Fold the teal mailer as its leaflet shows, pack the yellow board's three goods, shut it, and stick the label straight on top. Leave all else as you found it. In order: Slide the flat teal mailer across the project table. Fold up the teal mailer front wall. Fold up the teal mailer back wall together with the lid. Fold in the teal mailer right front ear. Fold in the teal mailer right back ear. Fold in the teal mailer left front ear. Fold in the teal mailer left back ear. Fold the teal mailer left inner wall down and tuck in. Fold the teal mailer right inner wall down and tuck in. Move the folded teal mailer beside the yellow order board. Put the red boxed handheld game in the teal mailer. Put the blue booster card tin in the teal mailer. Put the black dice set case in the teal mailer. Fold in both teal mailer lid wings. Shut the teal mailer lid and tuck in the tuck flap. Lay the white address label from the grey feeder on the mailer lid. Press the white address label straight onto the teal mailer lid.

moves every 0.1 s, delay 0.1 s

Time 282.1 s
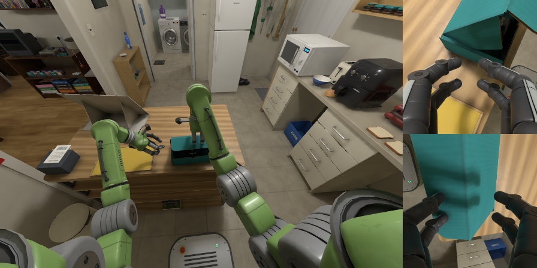C548 R500624361496598520489479597069t519457647i518543647m482543647r482457647e532604291 L450642357556578528546499411023t519520647i518480647m482480647r482520647e442614272 E494548

L508515510503517495500
L509515510503517495500
L509515510502517495500
L507511507501513496500
L504505503501506498500
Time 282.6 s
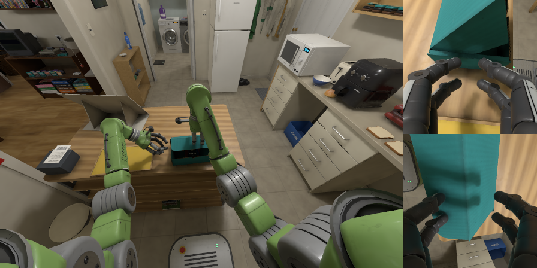C548 R500624361496598520489479597069t519457647i518543647m482543647r482457647e532604291 L454650362569572510515499401023t519520647i518480647m482480647r482520647e438612284 E494548

hold
Rr500502500 L501498498501500500500
hold
hold
hold
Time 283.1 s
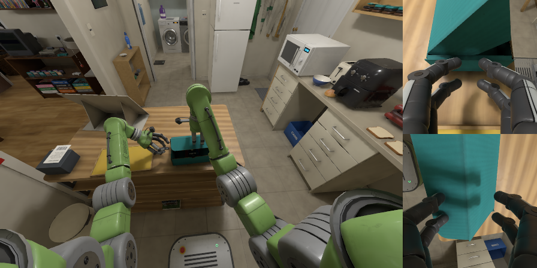C548 R500624361496598520489479597069t519457647i518543647m482543647r482457646e532604291 L454650362570571509512500401023t519520647i518480647m482480647r482520647e438612285 E494548

Lt500506500i500494500m500494500r500506500
Lt500512500i500489500m500489500r500512500
Lt500516500i500484500m500484500r500516500
Lt500517500i500482500m500483500r500518500
Lt500517500i500482500m500482500r500518500
Lt500517500i500482500m500482500r500518500
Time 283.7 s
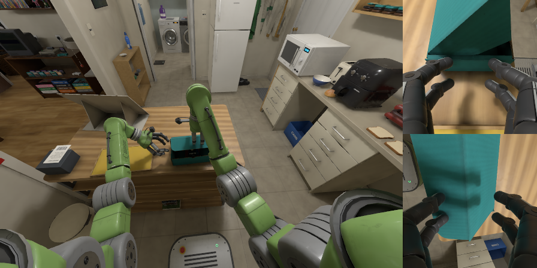C548 R500624361496598520489479597069t519457647i518543647m482543647r482457646e532604291 L454650362570571509512500401061t519539647i518462647m482462647r482538647e438612284 E494548

Lt500517500i500482500m500481500r500518500
Lt500518500i500481500m500481500r500518500
Lt500518499i500481499m500482499r500518499
Lt500515499i500482498m500482498r500518498
Lt500516496i500483495m500483495r500518495
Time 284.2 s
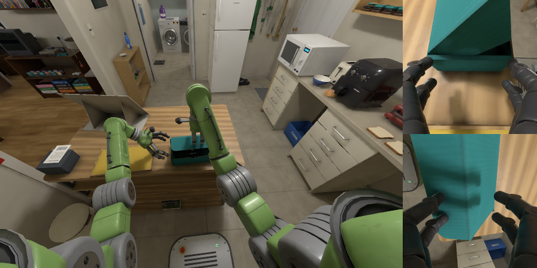C548 R500624361496598520489479597069t519457647i518543647m482543647r482457646e532604291 L454650362570571509512500401119t519568647i518433647m482433647r482566647e438612284 E494548

Lt500516493i500483492m500483492r500518492
Lt500517490i500482489m500482489r500518489
Lt500518486i500481488m500481488r500519487
Lt500515487i500483489m500483489r500517489
hold
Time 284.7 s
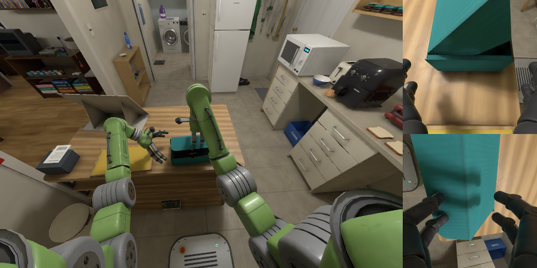C548 R500624361496598520489479597069t519457647i518543647m482543647r482457646e532604291 L454650362570571509512500401126t519595633i518405634m482405634r482594634e438612284 E494548

hold
L502501499
L508506500
R501499499 L514512501500499500500
Re501497500 L518515501
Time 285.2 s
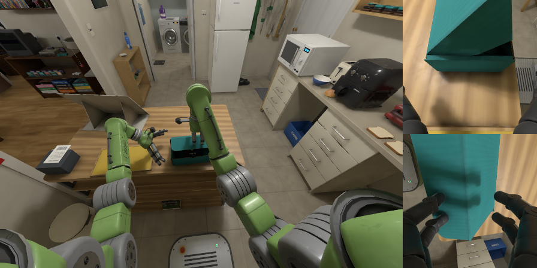C548 R500624361496598520489479597069t519457647i518543647m482543647r482457646e532604291 L456652362570571509512500401126t519600627i518398629m482398629r482603629e439614284 E494548

R502499500r500501500 L519516500t500497503i500503502m500503502r500496502
R502499499r500500501 L520517501t500497502r500497502
R502499499r500500501 L519518501t500495504i500507505m500507505r500493505
L513511501t500496504i500503502m500504503r500497502
R501499500500499500500r500499500 Lt500492507i500508504m500509505r500492504
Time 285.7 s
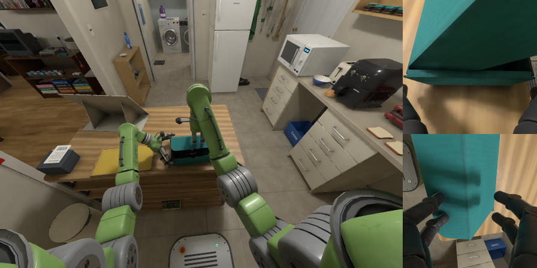C548 R500624361496598520489479597069t519457647i518543647m482543647r482457647e533603290 L466662364570571509513500401126t519596631i518403632m482403632r482597632e443618283 E494548

Lt500489509i500498498m500511507r500490506
R501499499r500500499 Lt500500499m500510507r500490507
R502498499 Lt500502498m500511507r500489507
Lm500506504r500487508
L501500499t500494504i500507504m500508503r500494502
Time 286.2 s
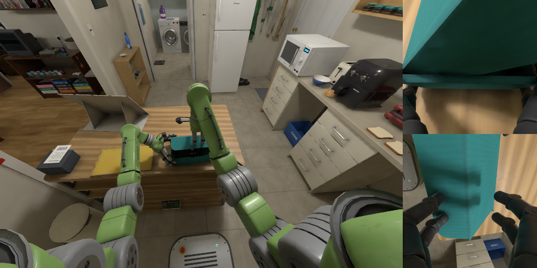C548 R500623362496598520488479597069t519457647i518543647m482543647r482457646e533603290 L466662364570571509513500401126t519593634i518402632m482414640r482585640e443619283 E494548

R501499499 Lt500488507i500514508m500516506r500486505
Lt500485508i500519511m500523508r500479507
R501501499 Lt500489506i500514508m500524509r500478508
R501508498 Lm500525509r500477508
R502516497 Lt499493504i500509506r500476508
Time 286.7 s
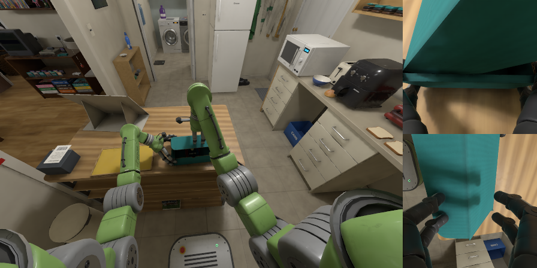C548 R500624362496598520488479597069t519457647i518543647m482543647r482457646e533604290 L466662364570571509513500401126t519586638i518410636m482416640r482583641e443618283 E494548

R502520497 Li500509505m500522508r500477507
R501521498r500499501 Lt499493503m500523508
R501521501 Lt499494503r500479507
R500521502
R501518502 Li500508505m500524509r500478508
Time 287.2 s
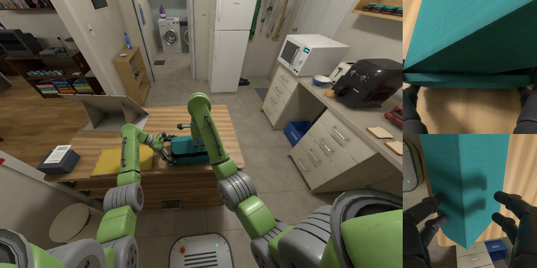C548 R500634361496598520488480597070t519456647i518543647m482543647r482456647e534611289 L466662364570571509513500401126t519585638i518410636m482416640r482582641e443618284 E494548

R501515501t499501500
R501513501t499502500r500502501
R501514501t500505500i500494500m500494500r500506500 Lt499495503i500508505m500525509r500475508
R501515500t500508500i500490499m500490499r500511499
R501516499r500510499
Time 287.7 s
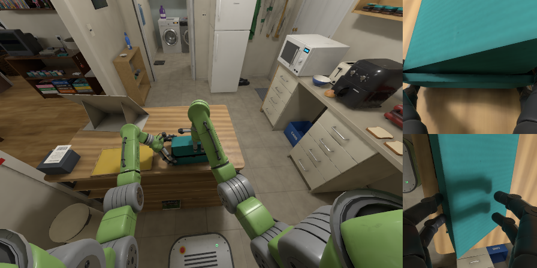C548 R500641362496598520488480597068t518456646i518540647m482540647r482456647e534616288 L466662364570571510513500401126t519585638i518409636m482415640r482582641e443618284 E494548

R501514498t500509499i500492499m500491499r500511499
R501511498t500510499i500492499m500492499r500511499 Lt499496502i500508504m500527509
R501510497496500500500t500508499i500495499m500494500r500510499
R501509496491500499500t500505500i500497500m500496501r500507500
R501506497492500499500t500503500i500499500m500498501r500503500 Li500506504m500528510
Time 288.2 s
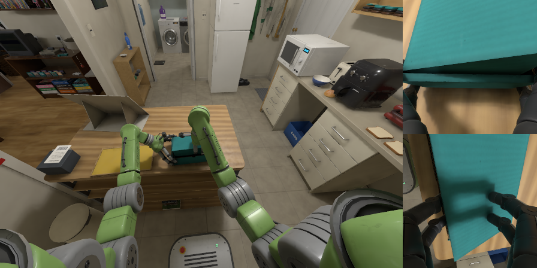C548 R501646361496598518488481597056t518462646i518534646m482535645r482463646e534617288 L466662364570571510514500401126t519586638i518410636m482415640r482582641e443619284 E494548

Rt500502500i500499500m500498501r500502500
Ri500499500m500499500
Rt500502499i500499500r500502499 Lt499497502i500506504m500529510r500474509
Ri500500501m500499501
Rt500503500r500503500
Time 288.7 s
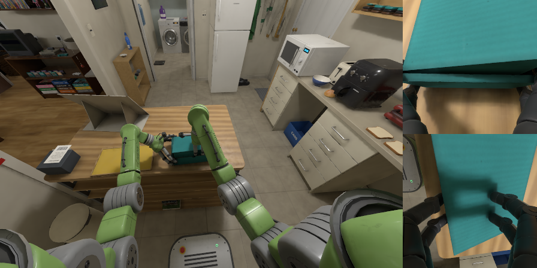C548 R501646360497599515487485598062t518459647i518537646m482537646r482459647e534616288 L466662364570571510514500401126t519586638i518409635m482415640r482582641e443619284 E494548

Rm500499501 Li500505503m500530510
Rt500504500r500504500
Rr500504500
Ri500501500m500500501
L501500500500500500500
hold
Lm500531510r500473508
hold
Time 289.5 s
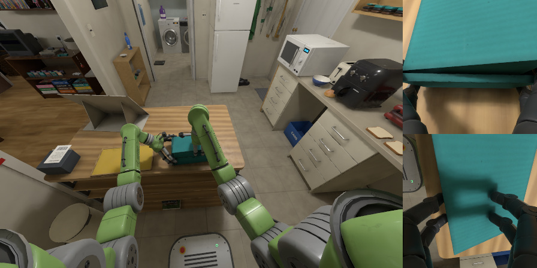C548 R501646360497599514487485598063t518458647i518537646m482537646r482458647e534616289 L466662364570571510514500401126t519586638i518409635m482415640r482582641e443618284 E494548

Lt500498501i500504502m500521508r500481506
R501504500496500501500 Lt500499501i500501501m500506503r500495503
R501505499495500500500 Lt500501500i500499500m500499500r500501500
R501506497494500500500r500503500 Lt500501499i500498499m500499499r500501499
R501507495493500500500i500499500 Lt500502498i500498499m500499498r500501498
R501507495490500500500i500499500m500498500 Lt500502498i500498499m500498498r500502498
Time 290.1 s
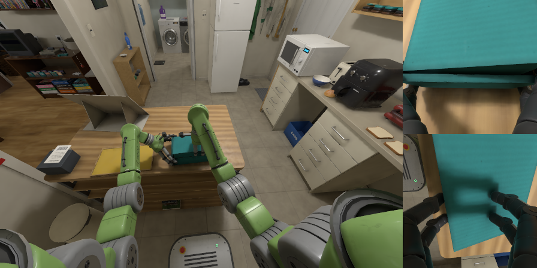C548 R501648359498600509487490599063t518459647i518538646m482539646r482459647e534614290 L466662364570571510514500401126t519588637i518406634m482413639r482584640e443618284 E494548

R501507495488500499500 L498497499t500506496i500495497m500492495r500508495
R501506497489500499500 L491490497t499507495i500495497m500491495r500511493
R500505498491500499500t500497500i500505500m500501500r500497500 L484483496i500497498m500494496
R500504498492500499500t500495500m500503501r500496500 L480480496t500501499i500501501r500505497
R501503498493500500500t500496500i500505500 L481480496500501501500t500497503i500504502m500502501r500496502
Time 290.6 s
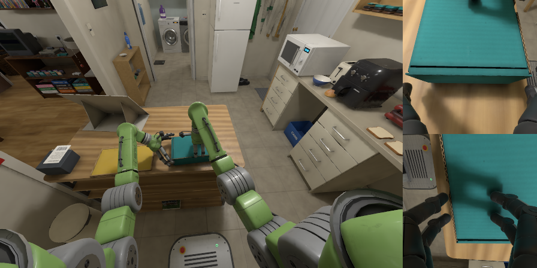C549 R501650357500600493487507599063t518460647i518539647m482541646r482460647e533607294 L461657363570571510514500401126t518596631i518401631m482405633r482595633e441616283 E494548

R501503499495500500500i500504500m500503501 L483483495500501503500t500491508i500510506m500508505r500490507
R501504499m500503501 L486487495499500506500t500489509i500512508m500512508r500488508
L488488494499500508500t500488508i500512508m500511507r500488508
L488488494499500509500t500488508i500511508m500512508r500488508
R501505498498500501500 L488490494498500508500t500490506i500513508m500511507r500488506
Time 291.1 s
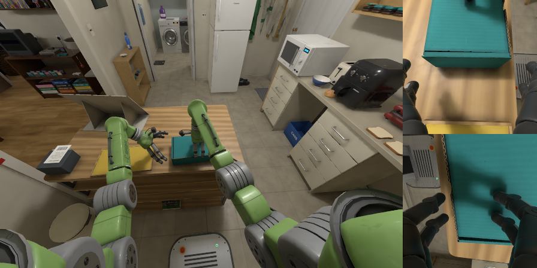C548 R501650358500599489487511599068t518457647i518542646m482542646r482457647e532605296 L453650361563577509513501401126t518582642i518415640m482416641r482582642e440611283 E494548

Ri500503500m500504501 L488492495498501508500t500492504i500513506m500511505r500488504
L488493495498501508500t500492501i500514503m500513502r500488501
L488495495497501508500t500494500i500512501m500511501r500488500
Ri500502501 L489496495497501508500t500495500i500511500m500512500r500489500
Rm500505502 L489498495497501508500t500496500i500511500m500512500r500488500
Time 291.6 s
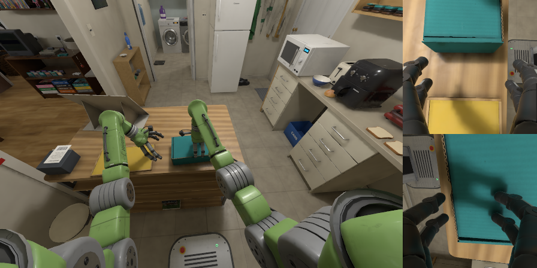C548 R501650358500599489488511599070t518457647i518543646m482542646r482457647e532605297 L446646358552585505512499401118t518569646i518435647m482435647r482562647e439607283 E494548

L490500495497501507500t500493500i500511500m500511500r500488500
L490502495496501507500t500490500i500512500m500511500r500489500
L490503495496501507500t500490500i500512500m500512500r500488500
Rm500506501 L489503495496501507500t500491500i500512500m500512500r500488500
Ri500501500e500502502 L489503495496501508500t500491500i500512500m500512500r500488500e501491504
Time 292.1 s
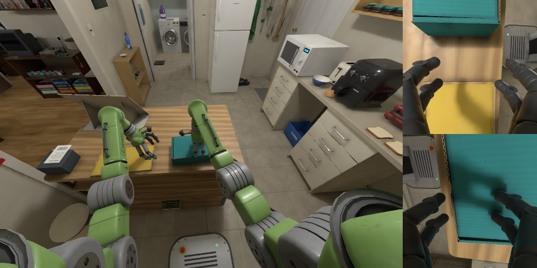C548 R501650358500599489488510599070t518457647i518543647m482542647r482457647e532605297 L439647355541591499511494401087t518556647i518453647m482453647r482545647e439604284 E494548

L490503496496501508500t500490500i500512500m500512500r500488500
L491503496496502507500t500490500i500512500m500512500r500488500
Rm500507501 L490504495496501507500t500490500i500512500m500512500r500488500
L490504495496501507500t500491500i500512500m500512500r500488500
L489503495496501508500t500488500i500511500m500511500r500495500
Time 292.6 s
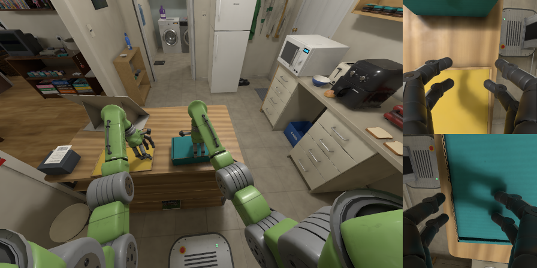C548 R501650358500599490488510599070t518457647i518543647m482542647r482457647e532606297 L433650352528596491510488401054t518541647i518470647m482471647r482527647e440602286 E494548

L490503495496501508500t500488500i500506500m500506500r500495500
Ri500501499m500508500 L490504495496501507500t500488500i500504500m500504500
L490504495496502507500t500494500
L490503495496502507500t500496499i500509498m500508498r500492498
L490503495496501507500t500497500i500501500m500501500r500499500
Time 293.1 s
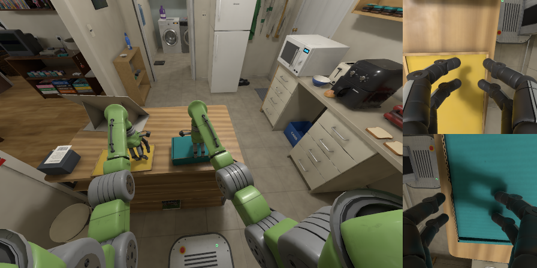C548 R501651358500599489488511599070t518457647i518544646m482542646r482457647e532606297 L427652350515597483510482402030t518525647i518479647m482480647r482520647e440602287 E494548

Rm500508501 L490503496496501508500t500497499i500503499m500503499r500497499
L490504496496501508500t500492498i500508497m500508497r500492497
Ri500499500m500508501 L491503496496501507500t500499500i500499500m500499500r500501500
Ri500499501 L495502497t500499501i500495501m500495501r500505501
Rm500509502
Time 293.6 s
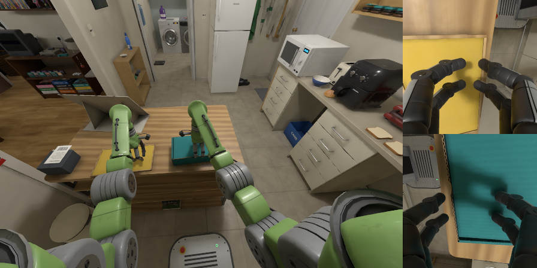C548 R501651358500599489488511599070t518457647i518544646m482542646r482457647e532606296 L421654347503597476511476404018t518520646i518485645m482485645r482515645e441602289 E494548

L500500499
hold
R501504499 L501499500
R501501499e500496503 L501495500e500495501
R501494499e500490503 L501488500e500489501
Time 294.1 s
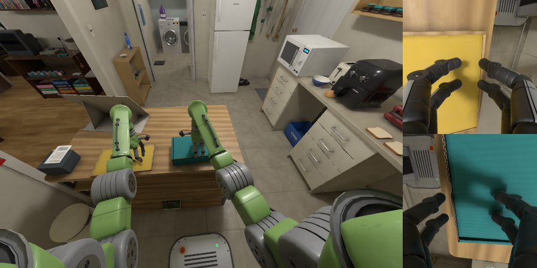C548 R501650358500599489488511599069t518457647i518543647m482542647r482457647e532606297 L421654347503597476511476404024t518520647i518480646m482480646r482520646e441602289 E494548

R501485499m500509500e500482502 L501481500e500482501
R501476499m500501499e500475502 L501475499e500477501
R501470498m500494499e500471502 L501470497e500472501
R501471497m500493499e499473502 L501472497e500473502
R501474498e499476502 L501475498e500476503
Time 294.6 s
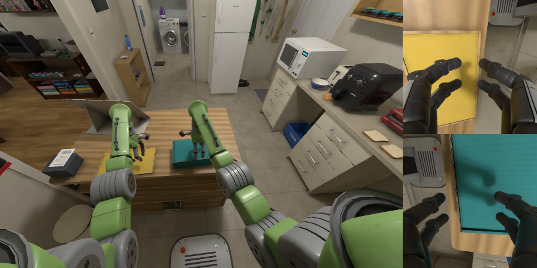C549 R501650357500599488487512598069t518457647i518543647m482547647r482457647e532604296 L421653347503597476511476403024t518520647i518480646m482480646r482520646e441599287 E494548

R501478499e499478502 L501477499e499478503
R501479500e499479502 L500479500e500479502
R501479499m500499500e499479502 L500479499e500479502
R501478499e499479502 L501478499e500480502
R501479498e499479502 L501478498e500480502
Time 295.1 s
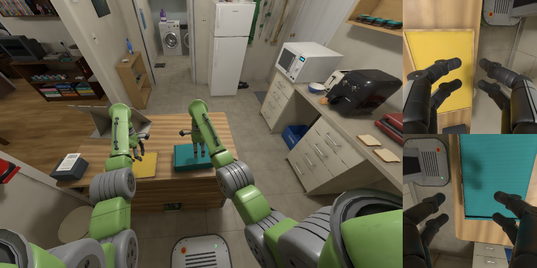C549 R501650357500599487487513598069t518457647i518543647m482543646r482457647e533604296 L421653347503597476511476404024t518520647i518480646m482480646r482520646e441600287 E494548

R501479498e499480502 L501479498e500480502
R501482498e499482502 L501482498e500483502
R501489499e500487501 L501489499e500488502
R501496499e499495502 Le500495502
Re500499502 Le500499502
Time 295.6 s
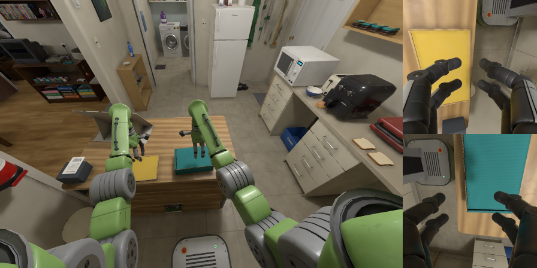C548 R501651357500599487487513598069t518457647i518543647m482543646r482457647e533605296 L421653347503597476511476404024t518520647i518480646m482480646r482520646e441601288 E494548

L501499499
hold
hold
B500501500
B501505500
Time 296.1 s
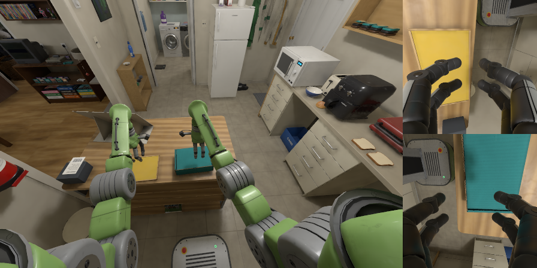C549 R501651357500599487487513598069t518457647i518543647m482543646r482457647e532605296 L421653347503597476511476404024t518520647i518480646m482480646r482520646e441601288 E494548

B503512499
B505520499
B506527499
B508533499
B510539498
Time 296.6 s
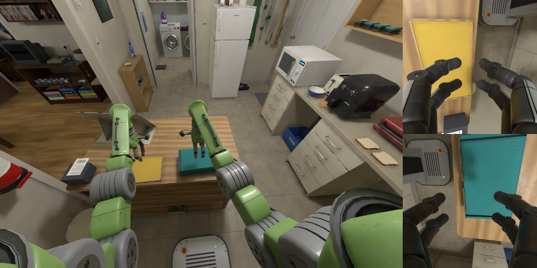C549 R500651357499599487487513598069t518457647i518543647m482543646r482457647e531605296 L420653347503597476511476404024t518520647i518480646m482480646r482520646e440601288 E494548

B511545498
B512550498
B513554498
B514558498
B514560498
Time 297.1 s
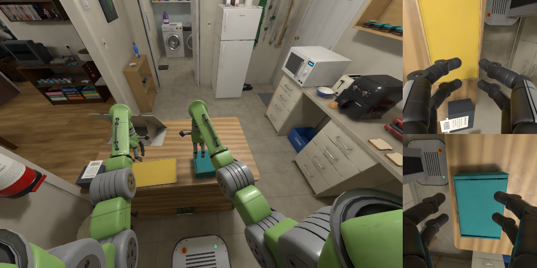C549 R501651357499599487487512598069t518457647i518543647m482543646r482457647e532605296 L421653347503597476511476404024t518520647i518480646m482480646r482520646e440601288 E494548

B515562497
B515563497
B515563497
R501499499 B515562498
B515561498
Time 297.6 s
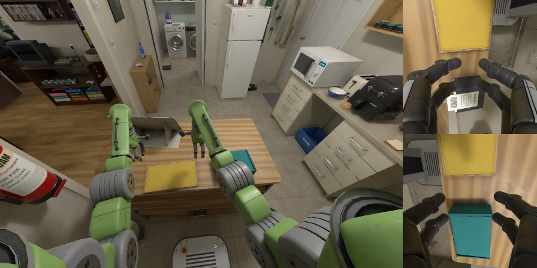C549 R501651357500599487487513598069t518457647i518543647m482543646r482457647e533605296 L421653347503597476511476404024t518520647i518480646m482480646r482520646e441601288 E494548

B514559498
B513555498
B512551498
B511545498
B510540498
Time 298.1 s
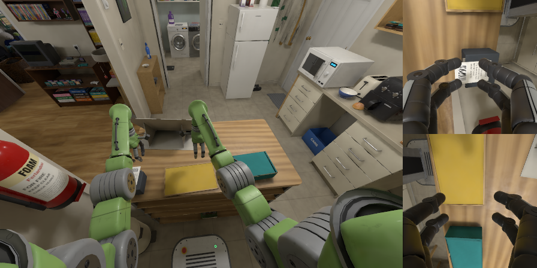C549 R502651357500599487487513598069t518457647i518543647m482543646r482457647e534605296 L422654347503597476511476404024t518520647i518480646m482480646r482520646e443601287 E494548

B509534498
B507528499
B505521499
B503514500
hold
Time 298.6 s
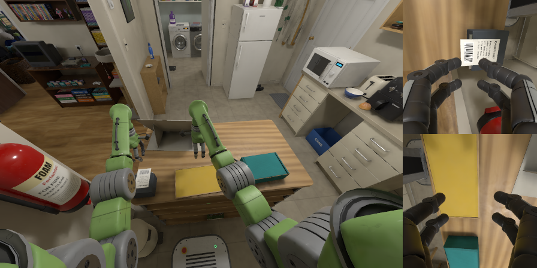C549 R502651357500599487487513598069t518457647i518543647m482543646r482457647e534605295 L422654347503597476511476404024t518520647i518480646m482480646r482520646e443601287 E494548

hold
hold
hold
hold
hold
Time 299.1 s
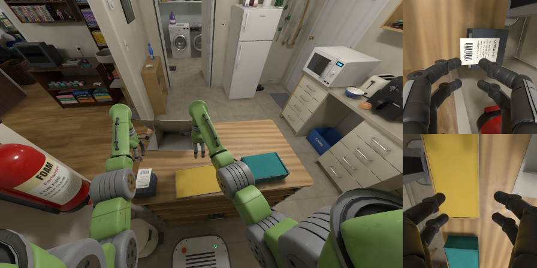C548 R501651357499599487487512598069t518457647i518543647m482543646r482457647e532605296 L421653347503597476511476404024t518520647i518480646m482480646r482520646e440601288 E494548

hold
hold
hold
hold
hold
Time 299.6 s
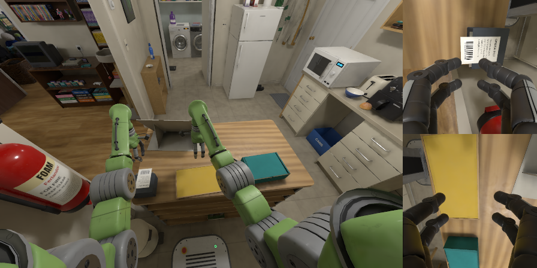C549 R501651357500599487487513598069t518457647i518543647m482543646r482457647e533605296 L421653347503597476511476404024t518520647i518480646m482480646r482520646e441601288 E494548

L502515502496500500500
L502531505492500499500e497505521
L501538506491500499500
L501536505491501500500
L502533502491501500500
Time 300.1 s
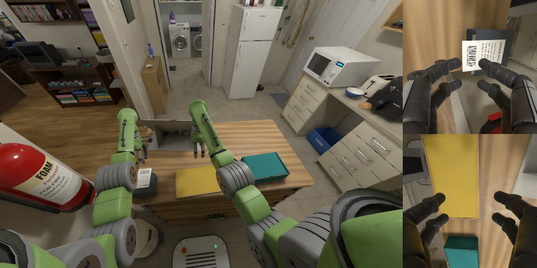C549 R501650357500599487487512598069t518457647i518543647m482543646r482457647e533605296 L421667349504593463510463408024t518520647i518480646m482480646r482520646e440603297 E494548

L502529500491500499500
L502524498493500499500
L502519496495500500500
L502516495497500500500
L501512496498500500500
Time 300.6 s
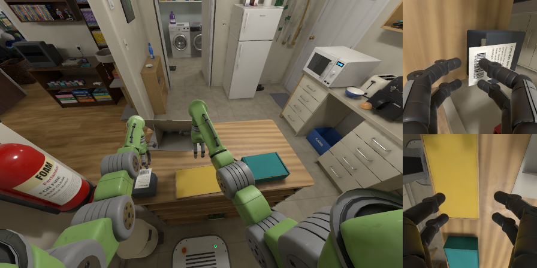C549 R501650357500599487487512598069t518457647i518543647m482543646r482457647e533605296 L422680348506587451509451413024t518520647i518480646m482480646r482520646e438604306 E494548

L501507497
hold
hold
hold
hold
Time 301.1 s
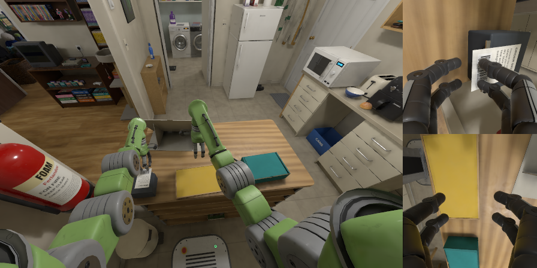C549 R501650357500599487487513598069t518457647i518543647m482543646r482457647e533605296 L422682347505587450509450414024t518520647i518480646m482480646r482520646e437604307 E494548

hold
L501498497
L501497496
hold
hold
hold
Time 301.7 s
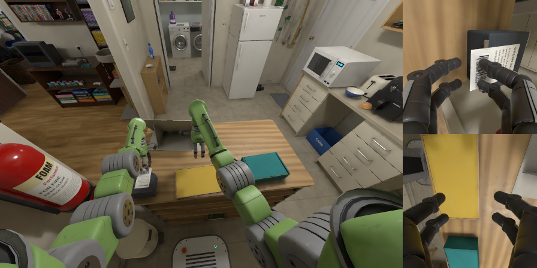C549 R501650357500599487487513598069t518457647i518543647m482543646r482457647e533605296 L422682347505587451509450414024t518520647i518480646m482480646r482520646e438604306 E494548

L502500493
L503500488
L503500484
L502499485t500497500i500502500m500502500r500498500
L502498490t500495500i500504500m500504500r500496500
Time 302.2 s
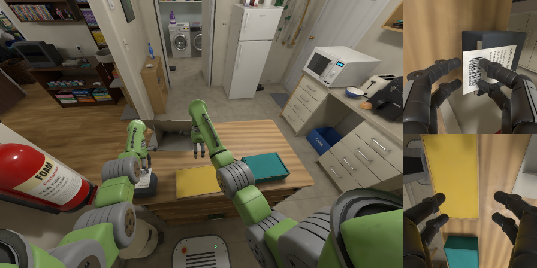C549 R501650357500599487487513598069t518457647i518543647m482543646r482457647e533605296 L422682342505587451509451414023t518519647i518480646m482480646r482520646e439607300 E494548

L501497496t500495500
L501497499t500495500i500504500m500504500r500496500e500501504
L501497501t500495500i500504500m500504500r500496500
L501497501t500495500i500504500m500504500r500496500
L501496500t500495500i500504500m500504500r500496500
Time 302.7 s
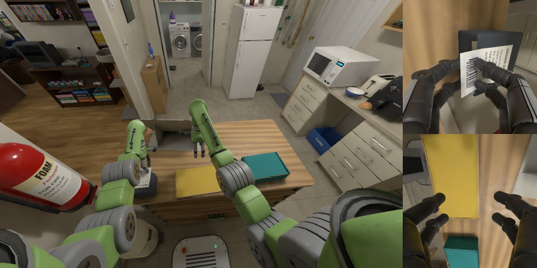C549 R501650357500599487487513598069t518457647i518543647m482543646r482457647e533604296 L422680342505587451509450414008t518511647i518486646m482486646r482514646e439607300 E494548

Lt500495500i500504500m500504500r500496500
Lt500495500i500504500m500504500r500496500
Lt500500499i500505500m500504500r500496500
Lt500501499i500501500m500501500r500496500
Lm500500499r500495500
